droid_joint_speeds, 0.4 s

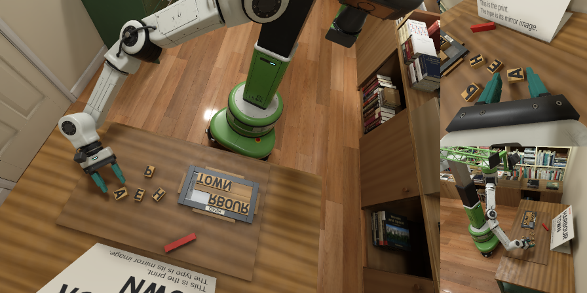R joints 66 67 -121 46 -19 58 -116, 875 -220 71, 40 71 -58, 87 -50 0, 53. Torso joints 574. Base. Camera 862 155 794, -38 -16 -91, -49 87 6

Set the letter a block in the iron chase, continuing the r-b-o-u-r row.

[-0.16, -0.13, 0.03, -0.17, 0.03, -0.04, -0.05, 0.40, 0.000, 0.000, 0.000, 0.000]
